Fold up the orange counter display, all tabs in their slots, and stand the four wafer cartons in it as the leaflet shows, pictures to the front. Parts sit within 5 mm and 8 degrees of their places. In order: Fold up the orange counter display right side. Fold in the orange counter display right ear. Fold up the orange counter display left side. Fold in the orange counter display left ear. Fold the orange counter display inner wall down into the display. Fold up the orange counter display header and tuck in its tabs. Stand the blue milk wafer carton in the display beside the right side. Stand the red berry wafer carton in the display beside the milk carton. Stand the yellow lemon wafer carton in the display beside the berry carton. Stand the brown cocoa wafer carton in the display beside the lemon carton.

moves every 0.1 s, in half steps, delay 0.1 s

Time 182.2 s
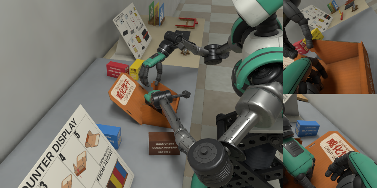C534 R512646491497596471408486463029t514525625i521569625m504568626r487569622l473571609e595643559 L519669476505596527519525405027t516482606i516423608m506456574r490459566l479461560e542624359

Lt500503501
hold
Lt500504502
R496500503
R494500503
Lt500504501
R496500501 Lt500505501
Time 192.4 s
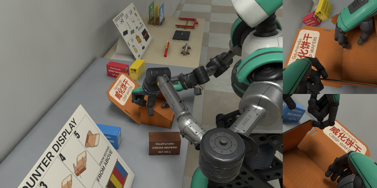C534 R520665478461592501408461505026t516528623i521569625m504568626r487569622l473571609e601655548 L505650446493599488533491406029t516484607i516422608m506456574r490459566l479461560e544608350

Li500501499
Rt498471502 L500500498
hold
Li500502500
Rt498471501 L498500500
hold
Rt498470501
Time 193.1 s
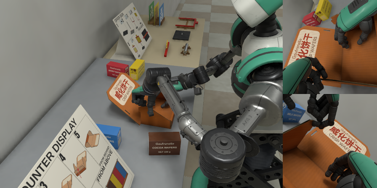C534 R520665478461592501408461505026t515528624i521569625m504568626r487569622l473571609e601655548 L505650446493599488533491406029t516484607i516423607m506456574r490459566l479461560e544608350

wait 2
Rt498470500 L501500504
L502500508
Rt498470500 L502498508i500499500
hold
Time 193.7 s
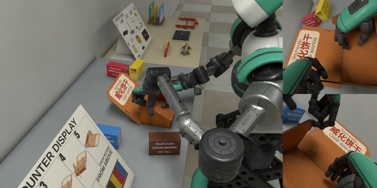C534 R519665478461592501408461505026t515527623i521569625m504568626r487569622l473571609e601655548 L505650446493599488533491406028t516484607i516424607m506456574r490459566l479461560e544608350

hold
Rt498471501 L500500502
hold
Rt498472501
L498500502
L490508512
L480516524e480506522
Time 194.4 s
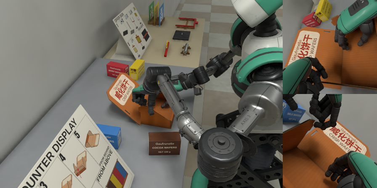C534 R520665478461592501408461505026t515527623i521569625m504568626r487569622l473571609e601655548 L505650447493599488533491406029t516484607i516423607m506456574r490459566l479461560e543609351

L476516533
L476510533
Rt499475501 L485506525
L493502516
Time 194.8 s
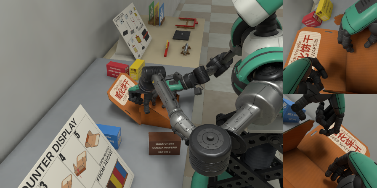C534 R520665478462592501408462505028t515525623i521569625m504568626r487569622l473571609e601655548 L501653453493599488533491406029t516484607i516423607m506456574r490459566l479461560e538610356

Rt499476502 L498500509
hold
Rt499477502 L498500502
hold
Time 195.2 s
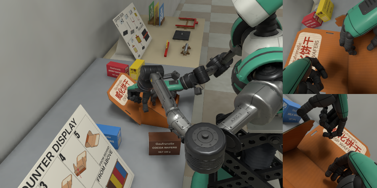C534 R520664477462592501408462505028t515526624i521569625m504568626r487569622l473571609e601655548 L501653455493599488533491406029t516484607i516423607m506456574r490459566l479461560e537611358

hold
Rt499477502
hold
hold
Rt499477501
hold
L498502502
hold
Rt499478502 L498500502
L498500502
Lt501500500
hold
hold
Lt501499500
hold
Rt499478501
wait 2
L498502498
L497498494
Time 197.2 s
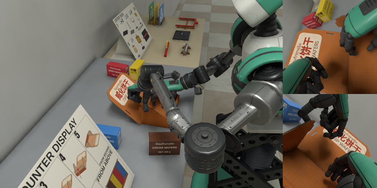C534 R520664477462592501408462505027t515526624i521569625m504568626r487569622l473571609e601655548 L501653455493599488533491406029t516483607i516423607m506456574r490459566l479461560e537611358

L493480495t500500499
L486456501
L468432514500498500500t499501500
L450418528500494500500
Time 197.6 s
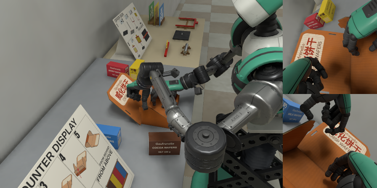C534 R520664477462592501408462505027t515527624i521569625m504568626r487569622l473571609e601655548 L499648455493599489533492406028t517483606i516423607m506456574r490459566l479461560e536610358

L438412538498490500500
L433416543498488500500e454466568
L424432549498488502500e457464573
L418452552499486504500
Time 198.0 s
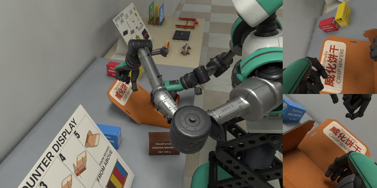C534 R520664477462592501408462505027t515527624i521569625m504568626r487569622l473571609e601655548 L488631462493599487539491408029t516484607i516423607m506456574r490459566l479461560e528605370

L416482553499486504500
Rt499477501 L424508547501488504500
L447530531
L474540513500496502500
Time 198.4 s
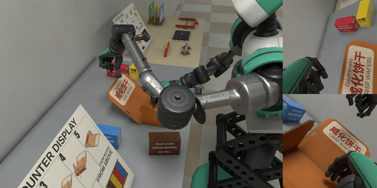C534 R520664478462592501408462505027t515526624i521569625m504568626r487569622l473571609e601655548 L472625473493599486547491412029t516484607i516423607m506456574r490459566l479461560e521600386

R500524500 L491530504
hold
L498504500
hold
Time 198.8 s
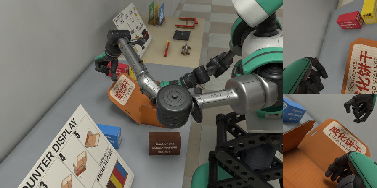C534 R520664477462592501408462505027t515526623i521569625m504568626r487569622l473571609e601655548 L469630475493599486549491413029t516484607i516423607m506456574r490459566l479461560e521602388

Rt500478502
hold
hold
L496502499
hold
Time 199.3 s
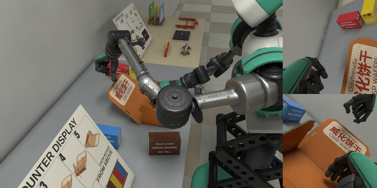C534 R520664477462592501408462505027t515526624i521569625m504568626r487569622l473571609e601655548 L469631475492599486549491413029t516484607i516423607m506456574r490459566l479461560e521603388

Rt500478502
hold
hold
L498516500
L496532501
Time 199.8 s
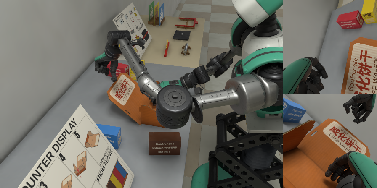C534 R520664477462592501408462505027t515526624i521569625m504568626r487569622l473571609e601655548 L469631474492599486549492413029t516484607i516423607m506456574r490459566l479461560e521603388

L496546501
L498548500
L508542498
L516530497
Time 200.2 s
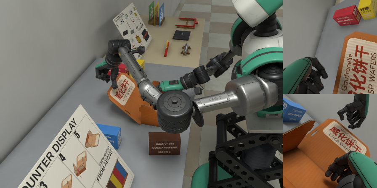C534 R520664477462592501408462505027t515526624i521569625m504568626r487569622l473571609e601655548 L469640474492599486549491413029t516484607i516423607m506456574r490459566l479461560e522606387

L518518497e505502483
L517508495
L525488493
L539468489
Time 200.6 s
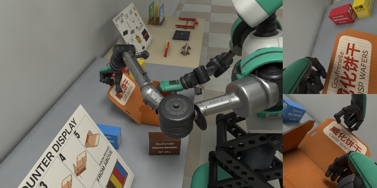C534 R520664477462592501408462505027t515526624i521569625m504568626r487569622l473571609e601655548 L473643473492599486549492413029t516484607i516423607m506456574r490459566l479461560e523607384

L556452483
L572446480
Rt501479502 L580454481
L578464481
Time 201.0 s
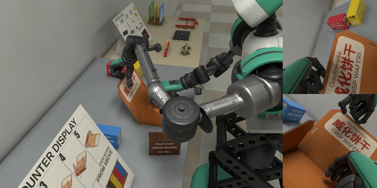C534 R520664477462592501408462505027t515526624i521569625m504568626r487569622l473571609e601655548 L486632469492599486549492413029t516484607i516422608m506456574r490459566l479461560e524605378

L568476483
L556484485e510486476
L544492487
L535494491i500501500
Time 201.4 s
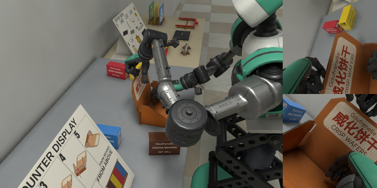C534 R520664477462592501408462505027t515527624i521569625m504568626r487569622l473571609e601655548 L499628466492599486549492413029t516484607i516422608m506456574r490459566l479461560e527603371

L519498494
hold
hold
hold
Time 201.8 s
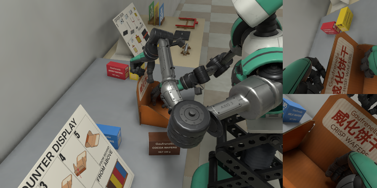C534 R520664477462592501408462505027t515527624i521569625m504568626r487569622l473571609e601655548 L503627465492599486549492413029t516484607i516422608m506456574r490459566l479461560e528602369

L510500498
Rt500478502 L521500494
L525500493
L523502494
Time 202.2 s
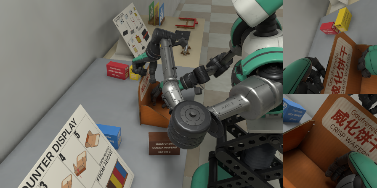C534 R520664477462592501408462505027t515526624i521569625m504568626r487569622l473571609e601655548 L506627464492599486549491413030t516484607i516421608m506456574r490459566l479461560e528602369

Li500503499
L506502499
Li501505499
Rt500479501 Li501506499
L502498502i501507499
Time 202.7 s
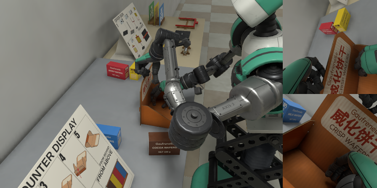C534 R520664477462593501408462505028t515526624i521569625m504568626r487569622l473571609e601655548 L508627463492599486550491414031t516484607i515419608m506456574r490459566l479461560e529602367

Rt500479501 L500478500
R500522502 L499454496i501506498
R505502503503494495500 L506434477i501506498
R509474504503484493500t499480501e488480523 L516432454i500502499
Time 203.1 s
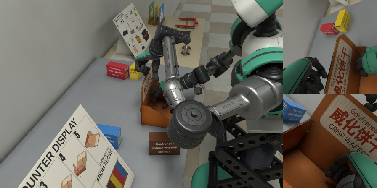C534 R520664477462593501408462505028t516525624i521569625m504568626r487569622l473571609e601655548 L508622462493599486549491413028t516484607i516424607m506456574r490459566l479461560e528601368

R518438507504466489500e480460545 L524450446i499497501
R523410512503450485500t499510499i500497499m500498499 L527472452
R526406519505438483500t501531496i500491498m500495499 L519488472
R526412530505434485500t500501499i500501500m500501500 Li500499500
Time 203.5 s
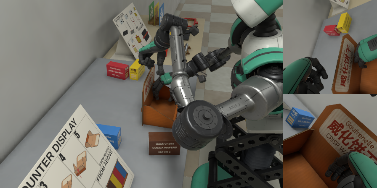C534 R523654479471595496406470484043t515510625i521568625m504568625r487569622l473571609e597648555 L512612453492599486549492413028t516484607i516424607m506456574r490459566l479461560e532597361

R528422552504440487500t500495500i500504501
R530434574504450489500t499496501 L498502500
R527450578502464491500t500509499i500498500m500499500
R521466567501478496500t502522495i500490497m500495498
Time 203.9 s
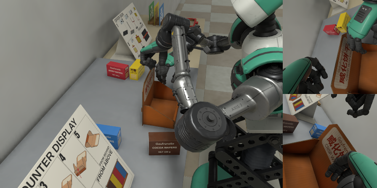C534 R530638488483598490418480445035t515519624i521568625m504569625r487569622l473571609e601632570 L513612452493599486549491413029t516484607i516423607m506456574r490459566l479461560e533596360

R511484539t500502500i500501500m501500500
R505496513500496498500t499496502m500502501 L500500500
R500500502m500503501
hold
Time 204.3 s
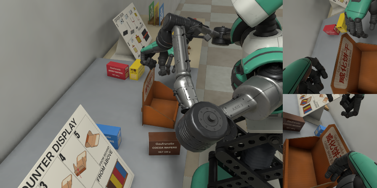C534 R533634497486598489424482437024t515528624i521567625m504567625r487569622l473571609e609625576 L513612451493599486549491413029t516484607i516423607m506456574r490459566l479461560e533596360

hold
hold
R502500500 L502498500
L502498500
R502500500 L502498500
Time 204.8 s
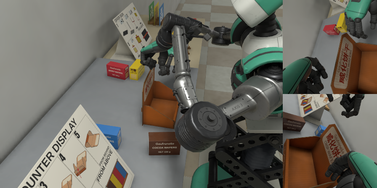C534 R533634497486598489424483437028t515525625i521568625m504568625r487569622l473571609e609625576 L513611451493599486549491413029t516484607i516423607m506456574r490459566l479461560e533596360

hold
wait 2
R502480500t500496499i500504500m500504500r500504500l500505500
R500454500502496498500t500490499i500510500m500510500r500510500l500509500
R498420500504494497500t500485500i500515500m500514500r500513500l500512500
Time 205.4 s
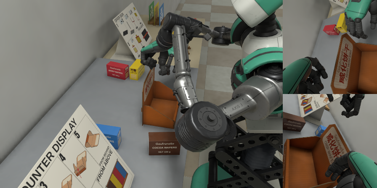C534 R533633497487598489424483437030t515524625i521569625m504570625r487570622l473572609e609624576 L513611451493599486549491413029t516484607i516423607m506456574r490459566l479461560e533596360

R489398498503492495500i500511500m500511500r500511500l500508500
R468400492503490493500
R440422487503490493500l500503500
R405454482501490496500l500503500
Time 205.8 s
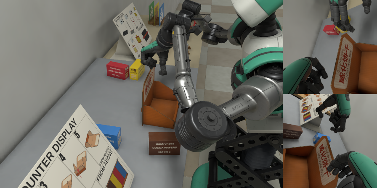C534 R530614497490599490427486433059t515510625i521584625m504584625r487584622l473584609e592620573 L513611451492599486549491413029t516484607i516423607m506456574r490459566l479461560e533596360

R377480477501490496500
R363494474503492495500
R358498472504492497500
R358500472502492498500
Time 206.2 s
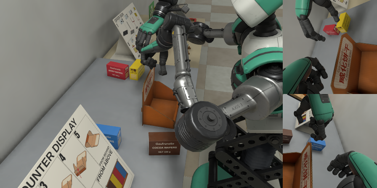C534 R507608493496600491432491427060t515509625i521584625m504584625r487585622l473587609e572614561 L513611452493599486549491413029t516484607i516423607m506456574r490459566l479461560e533596360

R360502472502490498500
R371508476502492498500
R382514478502492500500
R405538484502492500500
